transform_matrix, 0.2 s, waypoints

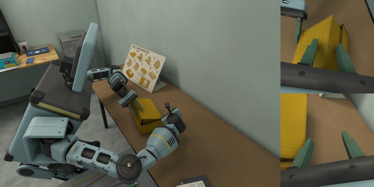R 664 -39 95, 10 90 -42, 85 15 51, 59. L 484 -20 116, 50 -69 -52, -80 -14 -58, 39. Base. Camera 386 -755 783, 12 80 -59, 98 -17 -3
right matrix: -0.519 0.849 0.099 0.664 0.411 0.147 0.900 -0.039 0.749 0.508 -0.425 0.095; gripper: 0.059
left matrix: -0.330 -0.800 0.502 0.484 -0.709 -0.141 -0.691 -0.020 0.623 -0.584 -0.521 0.116; gripper: 0.039
base: 0.000 0.000 0.000

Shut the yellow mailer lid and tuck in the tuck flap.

right matrix: -0.518 0.850 0.097 0.663 0.410 0.148 0.900 -0.038 0.750 0.506 -0.425 0.093; gripper: 0.060
left matrix: -0.227 -0.879 0.419 0.481 -0.689 -0.159 -0.707 -0.021 0.689 -0.449 -0.569 0.109; gripper: 0.056
